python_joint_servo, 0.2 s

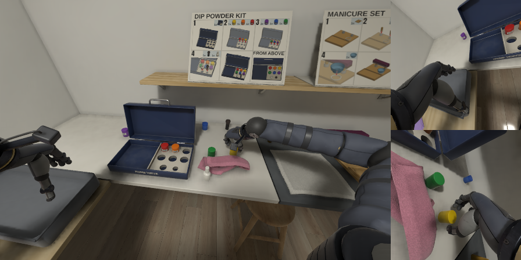R joints 88 81 -93 114 54 -58 24, 527 -421 54, 8 -33 -94, 97 23 0, 51, tips 15 14 124, 24 79 126, 6 80 126, -10 40 66, -22 39 59. L joints 85 54 -59 124 67 -98 61, 492 204 195, 0 0 -100, -100 0 0, 96, tips 15 12 123, 21 -106 124, 4 -106 125, -13 -107 122, -28 -104 102. Torso joints 571. Base. Head -24 34. Camera 131 -36 502, 76 -33 -56, -40 -91 0
right.servo_j([1.541, 1.407, -1.632, 1.987, 0.951, -1.007, 0.427])
right.gripper.move(0.051)
right.move_thumb(0.015, 0.014, 0.124)
right.move_index(0.024, 0.079, 0.126)
right.move_middle(0.006, 0.080, 0.126)
right.move_ring(-0.010, 0.040, 0.066)
right.move_little(-0.022, 0.039, 0.059)
left.servo_j([1.476, 0.939, -1.036, 2.156, 1.173, -1.714, 1.073])
left.gripper.move(0.096)
left.move_thumb(0.015, 0.012, 0.123)
left.move_index(0.021, -0.106, 0.124)
left.move_middle(0.004, -0.106, 0.125)
left.move_ring(-0.013, -0.107, 0.122)
left.move_little(-0.028, -0.104, 0.102)
torso.move(0.571)
base.move(0.000, 0.000, 0.000)
head.move(-0.415, 0.593)

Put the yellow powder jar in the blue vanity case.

right.servo_j([1.515, 1.403, -1.643, 1.985, 0.918, -0.981, 0.452])
right.gripper.move(0.049)
right.move_middle(0.006, 0.079, 0.126)
right.move_little(-0.021, 0.039, 0.059)
left.servo_j([1.474, 0.939, -1.037, 2.157, 1.172, -1.713, 1.073])
head.move(-0.414, 0.592)
